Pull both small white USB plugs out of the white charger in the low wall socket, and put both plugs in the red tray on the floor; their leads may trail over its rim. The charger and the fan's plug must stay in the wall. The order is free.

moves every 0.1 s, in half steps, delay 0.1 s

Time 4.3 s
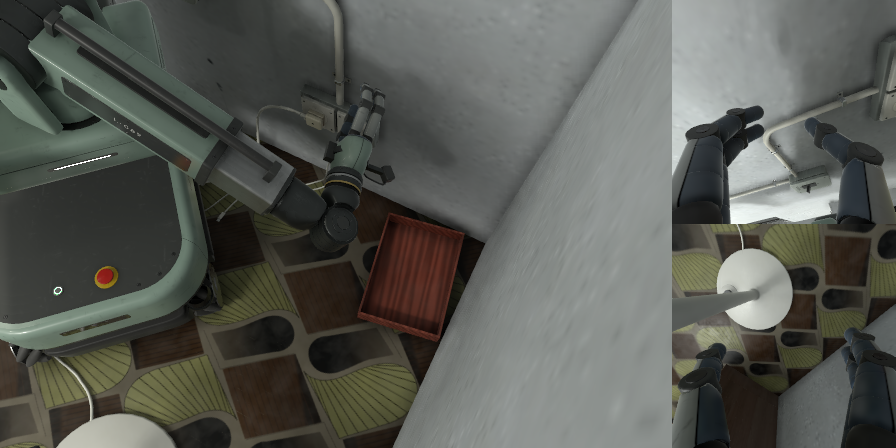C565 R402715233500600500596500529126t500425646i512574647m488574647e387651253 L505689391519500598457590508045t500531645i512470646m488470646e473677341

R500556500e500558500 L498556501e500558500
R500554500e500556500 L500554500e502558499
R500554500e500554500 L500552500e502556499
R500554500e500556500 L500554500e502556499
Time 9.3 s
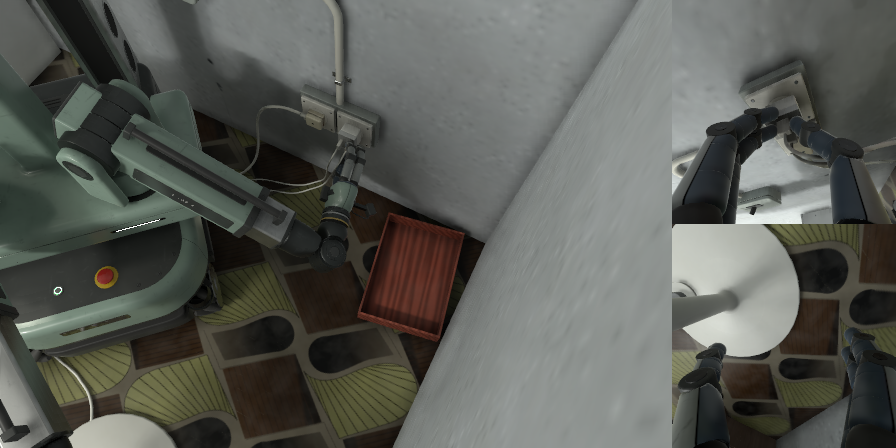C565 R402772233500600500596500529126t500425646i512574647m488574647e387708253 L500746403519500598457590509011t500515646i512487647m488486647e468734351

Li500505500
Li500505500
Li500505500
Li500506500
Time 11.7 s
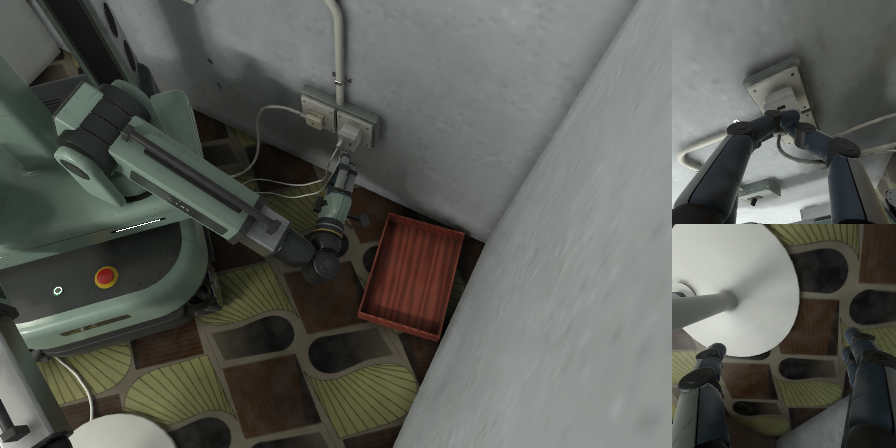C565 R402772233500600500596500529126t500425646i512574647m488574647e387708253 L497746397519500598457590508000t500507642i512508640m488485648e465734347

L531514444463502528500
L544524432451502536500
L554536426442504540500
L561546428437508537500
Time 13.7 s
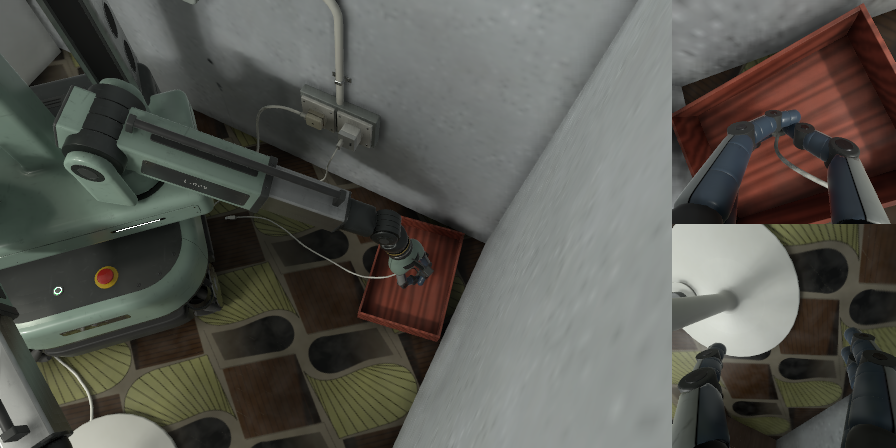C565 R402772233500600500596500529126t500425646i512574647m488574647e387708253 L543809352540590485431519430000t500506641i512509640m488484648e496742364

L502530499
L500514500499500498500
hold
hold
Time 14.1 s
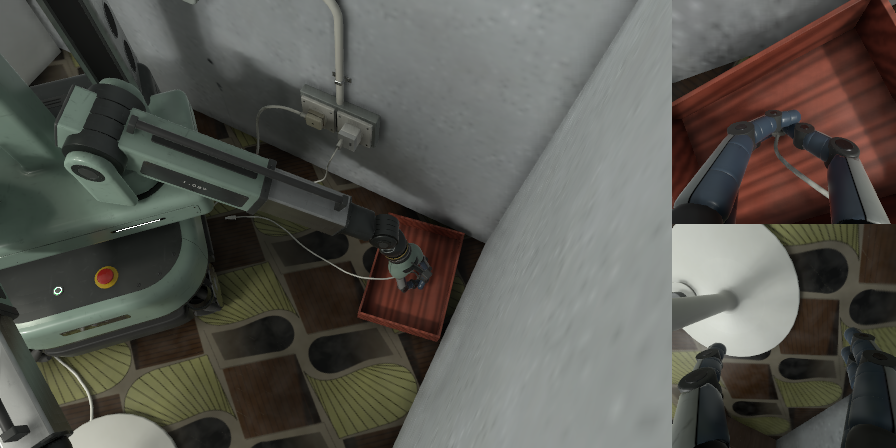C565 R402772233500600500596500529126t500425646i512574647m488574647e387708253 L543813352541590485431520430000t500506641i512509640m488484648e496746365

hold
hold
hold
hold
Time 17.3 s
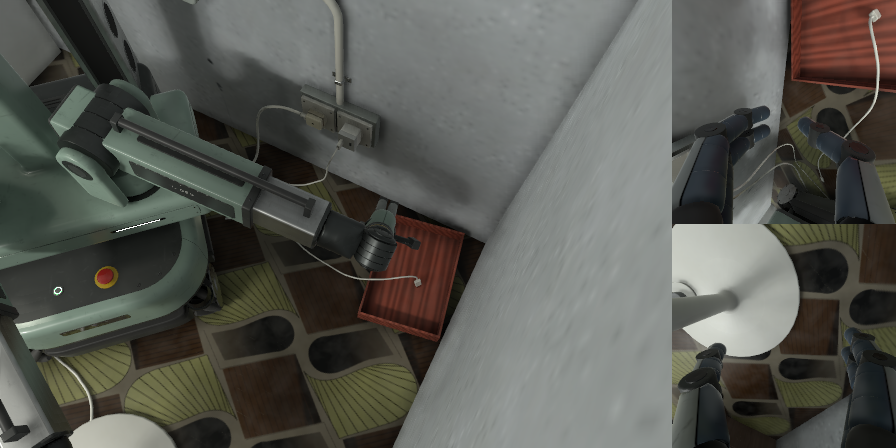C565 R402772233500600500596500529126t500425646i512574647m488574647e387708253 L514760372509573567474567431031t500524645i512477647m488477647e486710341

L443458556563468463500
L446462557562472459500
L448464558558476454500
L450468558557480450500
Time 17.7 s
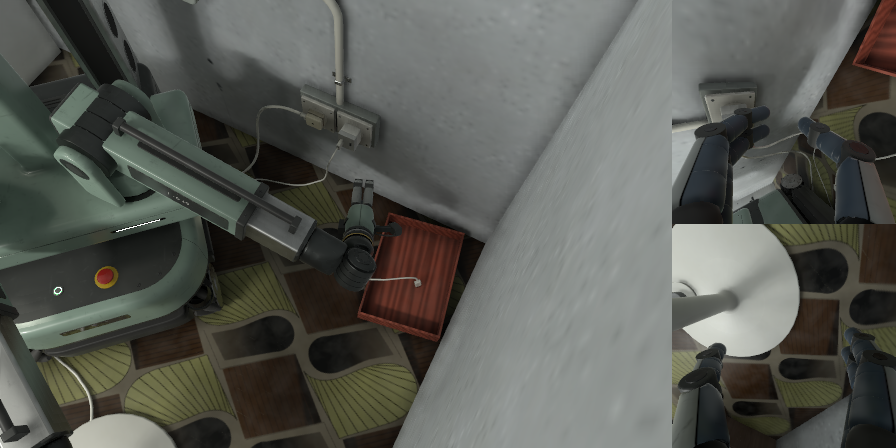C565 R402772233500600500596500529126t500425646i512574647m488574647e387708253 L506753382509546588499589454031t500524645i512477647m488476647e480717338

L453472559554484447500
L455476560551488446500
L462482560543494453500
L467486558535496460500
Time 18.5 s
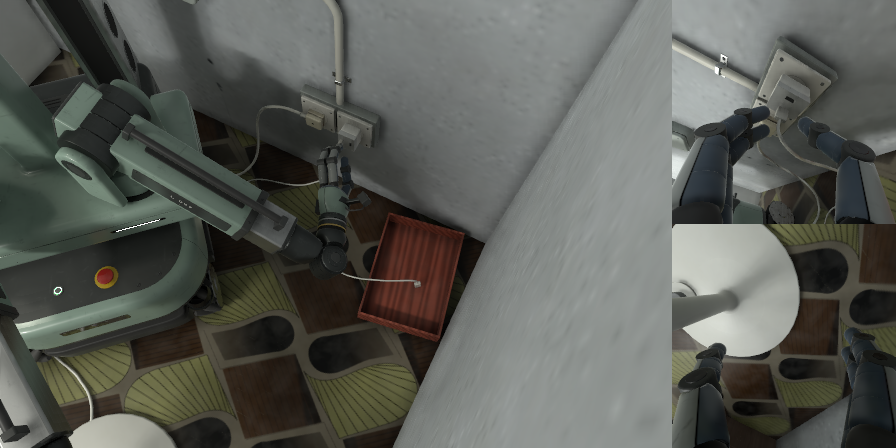C565 R402772233500600500596500529126t500425646i512574647m488574647e387708253 L494746402509500600544590496031t500524645i512477647m488476647e468735350

L493496524
L497498516
hold
hold
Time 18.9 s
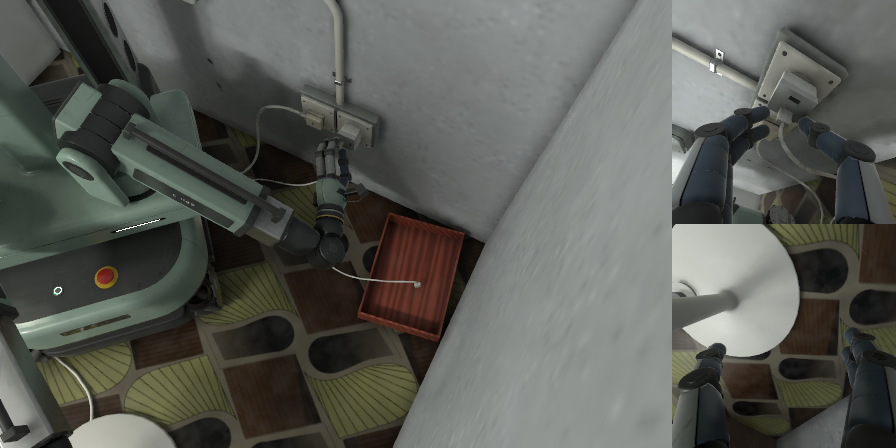C565 R402772233500600500596500529126t500425646i512574647m488574647e387708253 L493746406509500600544590496031t500524645i512477647m488476647e467734353

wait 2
L498496501
L497494503t500496500i500506500m500505500
hold
Lt500498500i500506499m500505500
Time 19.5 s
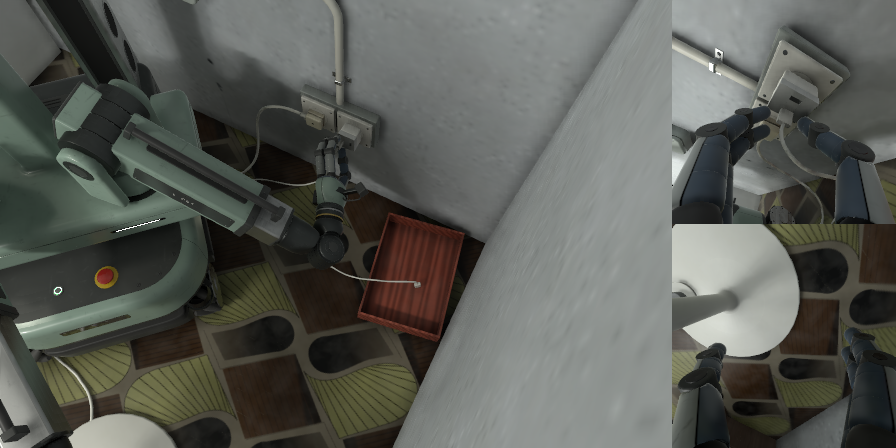C565 R402772233500600500596500529126t500425646i512574647m488574647e387708253 L493746406509500600544590496027t500524646i512480647m488479647e467734353

Lt500501500i500506500m500505500
Li500506500m500505500
Lm500505500
Li500506500m500505500
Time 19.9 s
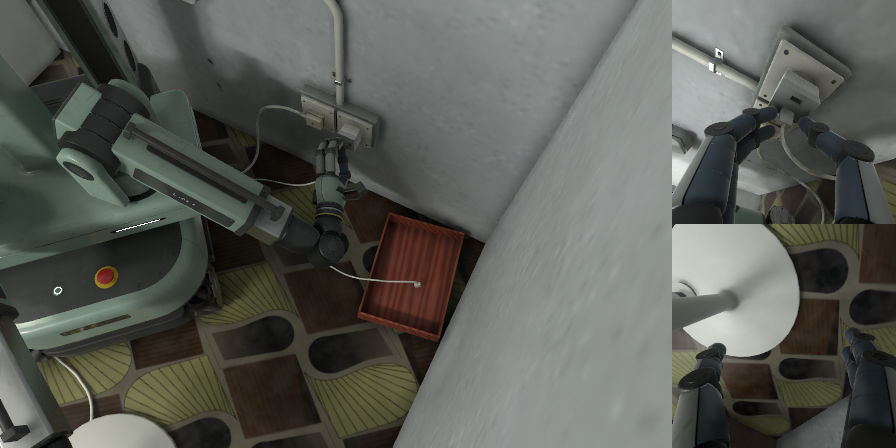C565 R402772233500600500596500529126t500425646i512574647m488574647e387708253 L493746406509500600544590496022t500525646i512486647m488485647e467734353

Li500506500m500505500
Lt500499500i500506500m500505500
Li500500499m500505500
Lm500505500
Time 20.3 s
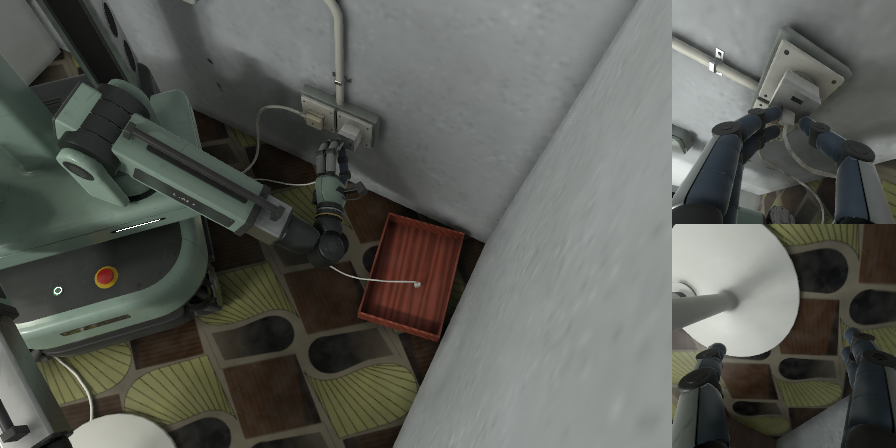C565 R402772233500600500596500529126t500425646i512574647m488574647e387708253 L493746406509500600544590496018t500525646i512490648m488490647e467734353

Lm500506500
Lt500490497i500509497m500506497
Lt500474489i500522491m500516491
Lt500461478i500532483m500525483
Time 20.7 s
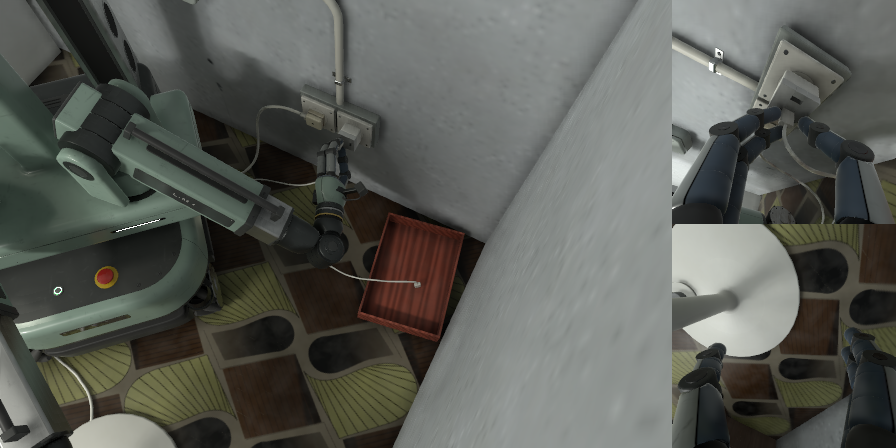C565 R402772233500600500596500529126t500425646i512574647m488574647e387708253 L493746406509500600544590496012t500523646i512490646m488499644e467734353

Lt500458474i500534480m500524484
Li500533480m500514490
Lt500459474i500534480m500506497
Lt500465477i500534480
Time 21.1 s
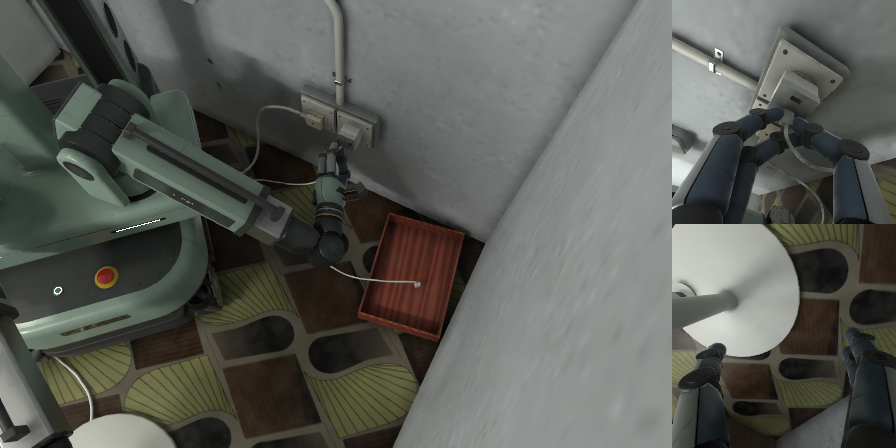C565 R402772233500600500596500529126t500425646i512574647m488574647e387708253 L493746406509500600543590496000t500513642i512490647m488514634e467734353

Lt500468479i500536478m500507497
Li500537477
L497498497
L495498493m500508496
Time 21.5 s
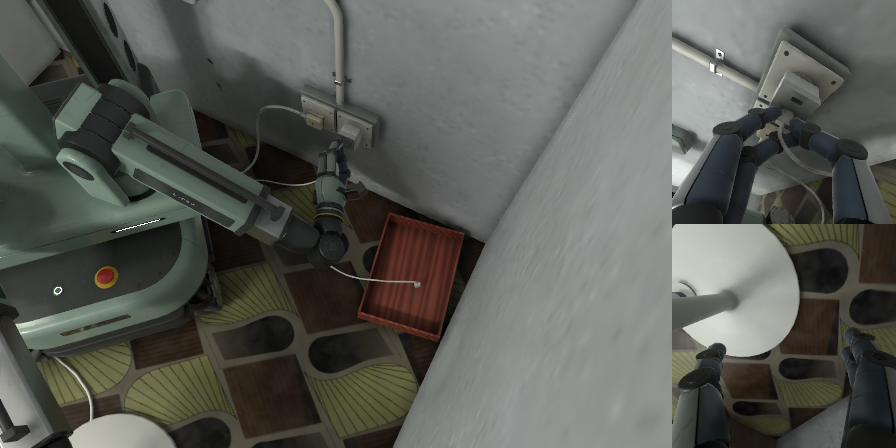C565 R402772233500600500596500529126t500425646i512574647m488574647e387708253 L493746406509500600544590496000t500513642i512490648m488514635e467734353

L492500488
L490500482
L485498476
L484498474
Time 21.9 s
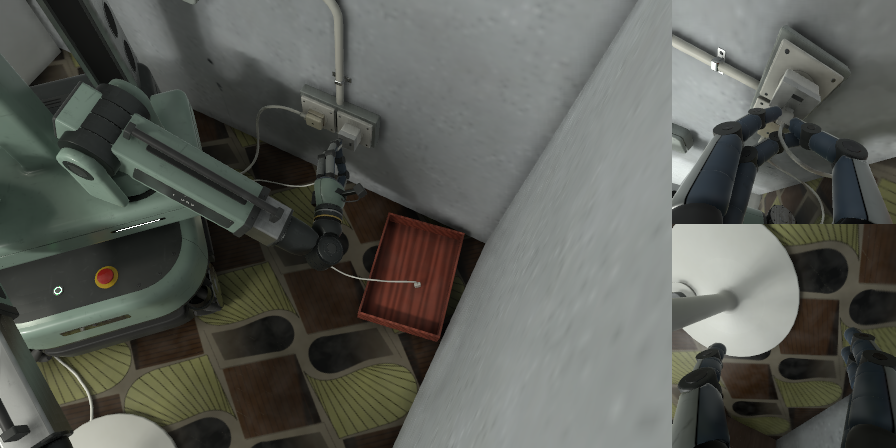C565 R402772233500600500596500529126t500425646i512574647m488574647e387708253 L491746404509500600544590496000t500512642i512490648m488514635e466734351

L488498477
L489498481
L493498486
hold
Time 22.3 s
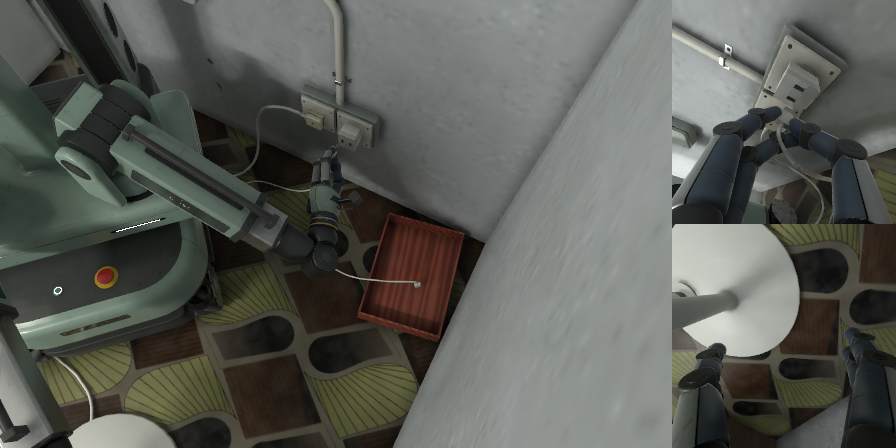C565 R402772233500600500596500529126t500425646i512574647m488574647e387708253 L489746400509500600544590496000t500512642i512489648m488514635e464734349

hold
hold
hold
hold
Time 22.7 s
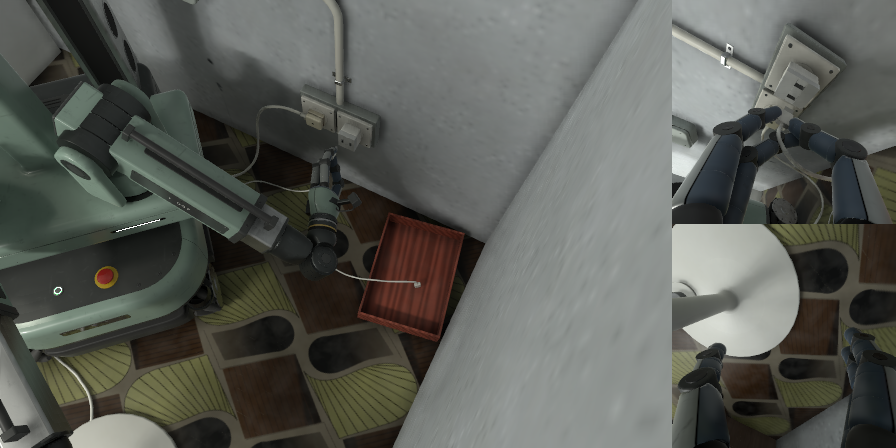C565 R402772233500600500596500529126t500425646i512574647m488574647e387708253 L489746400509500600544590496000t500512642i512489648m488514635e464734348

hold
L509500484492500507500
L518504468479500518500
L537514449464498530500
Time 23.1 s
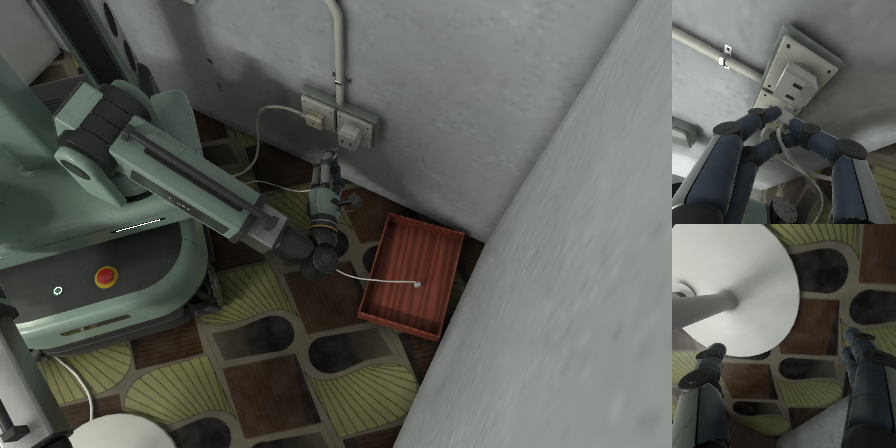C565 R402772233500600500596500529126t500425646i512574647m488574647e387708253 L491746398508505600540591492000t500512642i512489648m488514635e465732347

L553526441449498537500
L567538438440500540500
L575546442435504538500
L580554449431506533500
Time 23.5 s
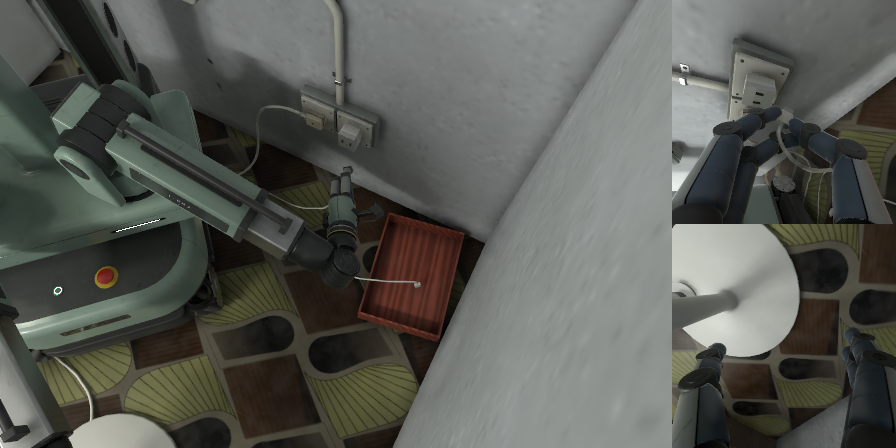C565 R402772233500600500596500529126t500425646i512574647m488574647e387708253 L501753388503538592519591462000t500512642i512489648m488514635e477722341

L581558454429508527500
L585564458427510521500
L586568461425512516500
L587574463424512508500
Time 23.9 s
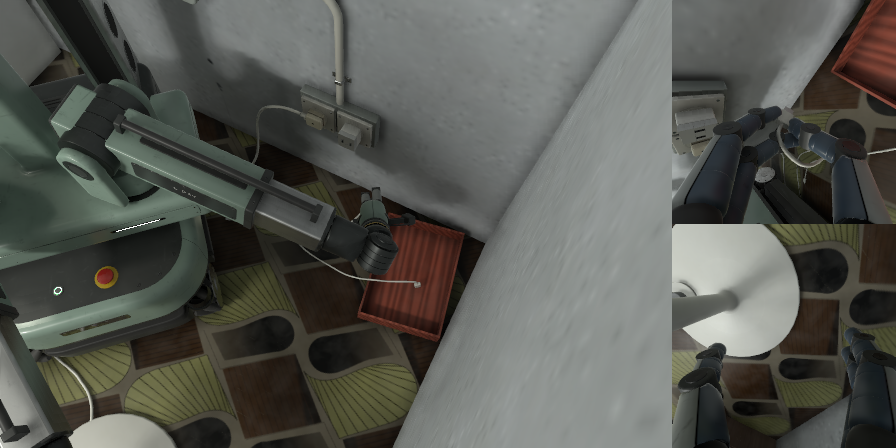C565 R402772233500600500596500529126t500425646i512574647m488574647e387708253 L515766380499573568504568427000t500512642i512489648m488514635e493715346

L584580468423512499500
L583586471424510489500
L582592473426508482500
L578598475429506474500
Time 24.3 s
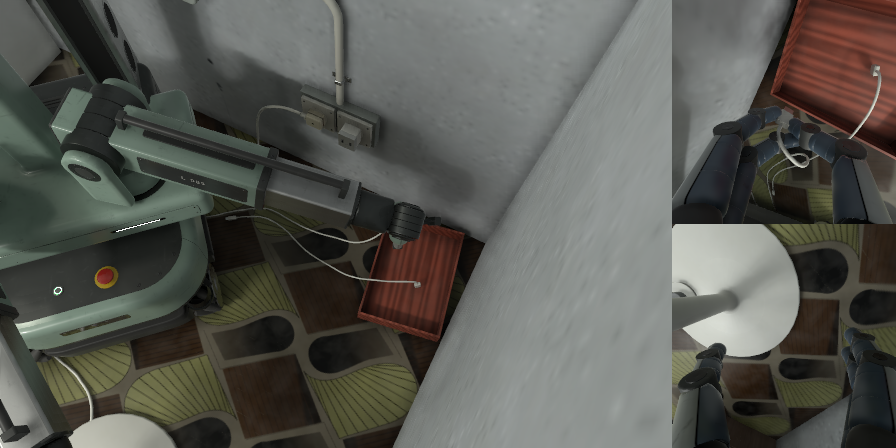C565 R402772233500600500596500529126t500425646i512574647m488574647e387708253 L530781373505595530500530405000t500512642i512489648m488514635e503717359

L575604478433504466500
L564604482442500461500
L552602486450496460500
L537588491465494468500
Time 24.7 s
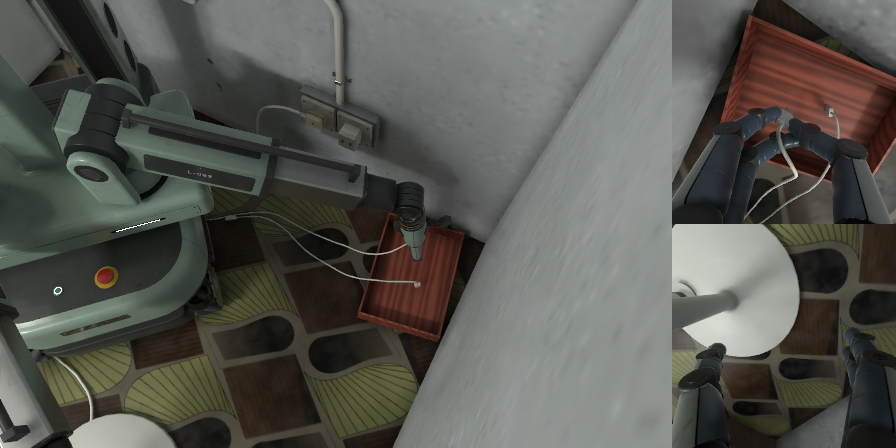C565 R402772233500600500596500529126t500425646i512574647m488574647e387708253 L542797369522598498501498400000t500512642i512489648m488514635e505727371

L524574496478496478500
L512560498489498487500
L506548498
L502530499
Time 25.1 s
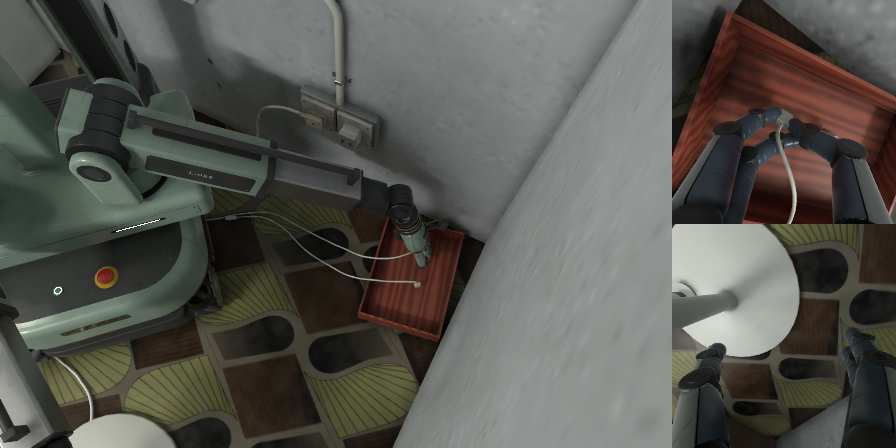C565 R402772233500600500596500529126t500425646i512574647m488574647e387708253 L547811368534593486502484401000t500512641i512489648m488514635e503743377

L500514500
hold
hold
hold
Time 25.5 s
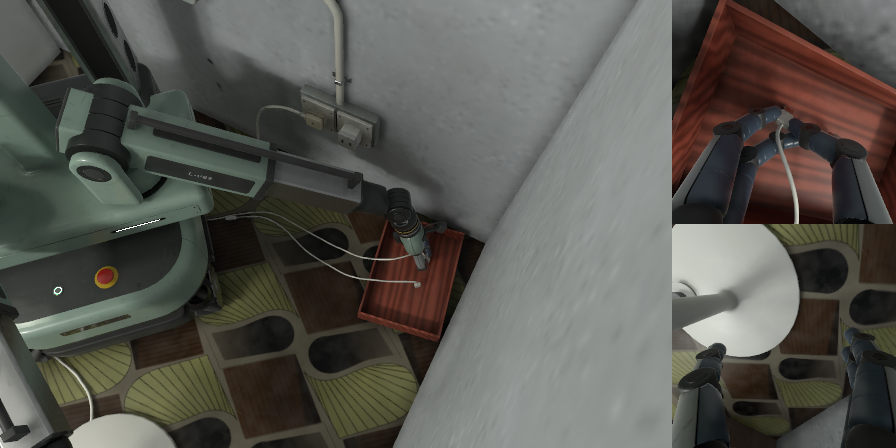C565 R402772233500600500596500529126t500425646i512574647m488574647e387708253 L547813368535593486502484401000t500512641i512489648m488514635e503745377

Lt500469480
Lt500480489i500525486m500496503
Lt500503500i500499496m500473510
Lt500520503i500480498m500458511
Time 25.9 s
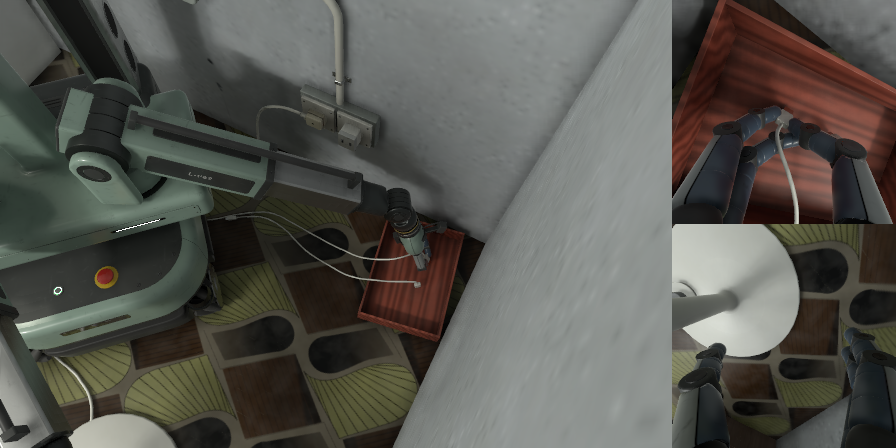C565 R402772233500600500596500529126t500425646i512574647m488574647e387708253 L547813368535593486502484401000t500512642i512489648m488513635e503745377

Lt500524504i500478498m500461511
Lt500523503i500479499m500469505
Lt500509501i500490500
Lt500501500i500497500
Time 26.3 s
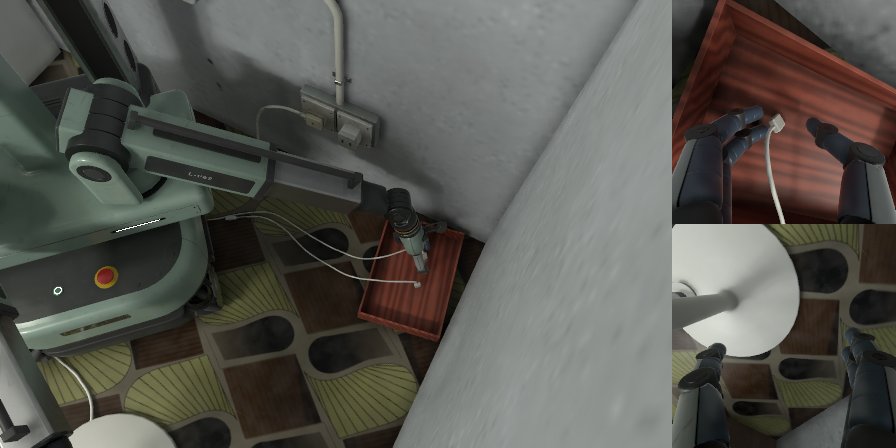C565 R402772233500600500596500529126t500425646i512574647m488574647e387708253 L547813368535593486502484401051t500536645i512466646m488470646e503745377

L500494500t500501500i500498500m500494500
L500478500i500498500
L498458501
L496438501
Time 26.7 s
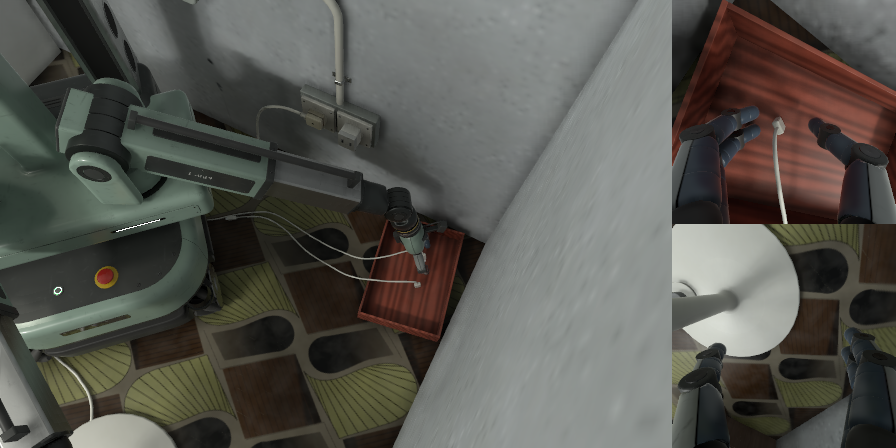C565 R402772233500600500596500529126t500425646i512574647m488574647e387708253 L547810368535593486502484401055t500536645i512465646m488465646e503743377

L494426500t500506500i500494500m500494500
L493410498
L492396494
L491388493
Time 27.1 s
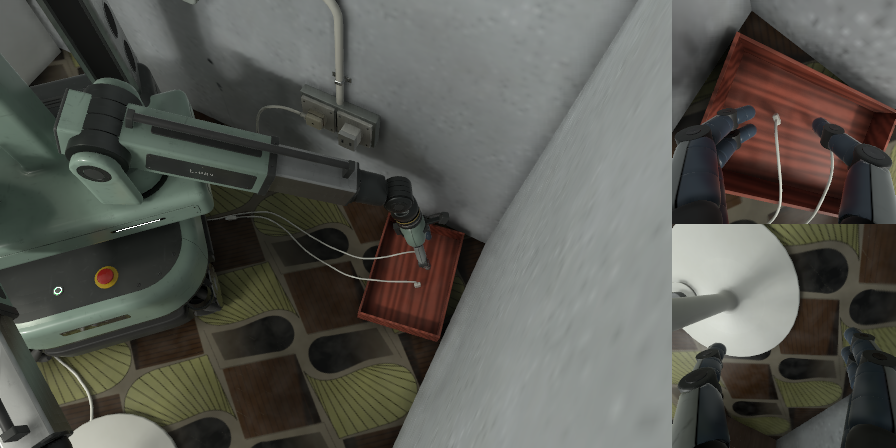C565 R402772233500600500596500529126t500425646i512574647m488574647e387708253 L546798367535593486502484401064t500541645i512460646m488460646e501734377

L490390491
L491408493
L492430494
L495458498
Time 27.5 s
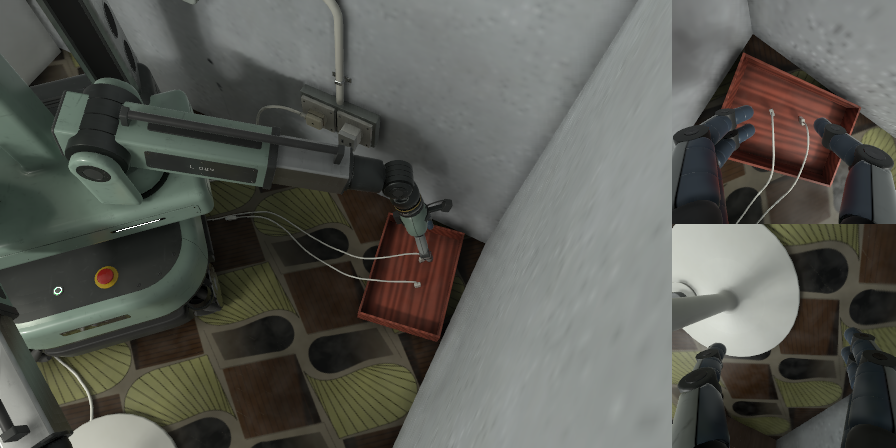C565 R402772233500600500596500529126t500425646i512574647m488574647e387708253 L544781366535593486502484401066t500542645i512459646m488459646e499719376

hold
L500492500
hold
hold
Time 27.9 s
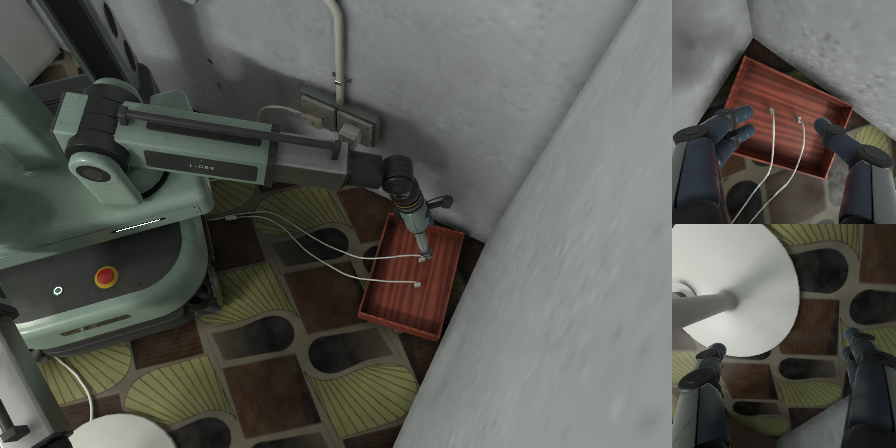C565 R402772233500600500596500529126t500425646i512574647m488574647e387708253 L544777366535593486502484401066t500542645i512459646m488459646e498715376

hold
hold
hold
hold
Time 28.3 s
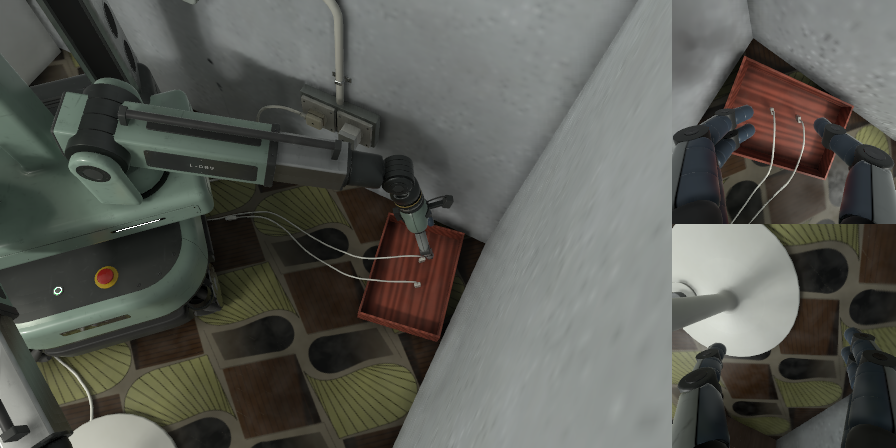C565 R402772233500600500596500529126t500425646i512574647m488574647e387708253 L544777366535593486502484401066t500542645i512459646m488459646e498715376

hold
hold
hold
hold
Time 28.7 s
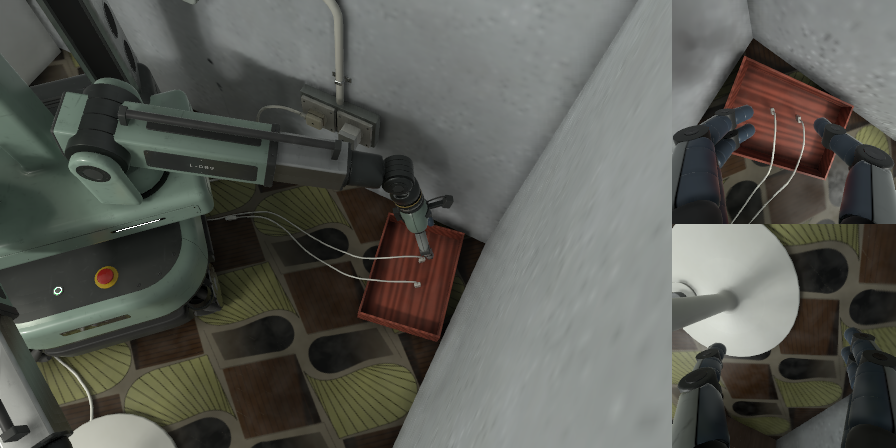C565 R402772233500600500596500529126t500425646i512574647m488574647e387708253 L544777366535593486502484401066t500542645i512459646m488459646e498715376

hold
hold
hold
hold
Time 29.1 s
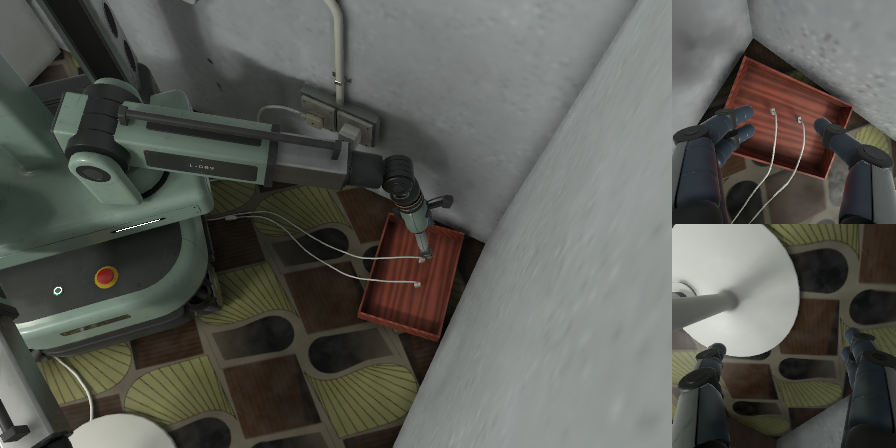C565 R402772233500600500596500529126t500425646i512574647m488574647e387708253 L544777366535593486502484401066t500542645i512459646m488459646e498715376

hold
hold
hold
hold
